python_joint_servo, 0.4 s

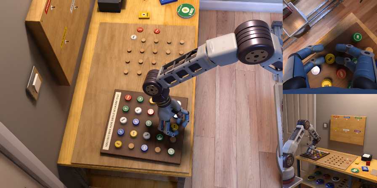R joints -7 41 90 23 72 -54, 815 160 55, -39 32 -86, 64 77 -1, 27, tips 18 -21 131, 18 22 131, -18 22 130, -18 -22 130. Torso joints 354. Base. Camera 821 720 1370, 11 -47 -88, -99 -11 -6
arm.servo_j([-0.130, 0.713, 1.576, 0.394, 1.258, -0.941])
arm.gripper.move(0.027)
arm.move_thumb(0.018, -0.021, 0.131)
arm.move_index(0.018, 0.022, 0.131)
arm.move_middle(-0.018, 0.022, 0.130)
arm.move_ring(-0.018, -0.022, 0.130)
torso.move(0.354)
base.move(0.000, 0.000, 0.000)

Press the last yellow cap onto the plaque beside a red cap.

arm.gripper.move(0.014)
arm.move_thumb(0.018, -0.016, 0.130)
arm.move_index(0.018, 0.013, 0.131)
arm.move_middle(-0.018, 0.015, 0.130)
arm.move_ring(-0.018, -0.015, 0.130)
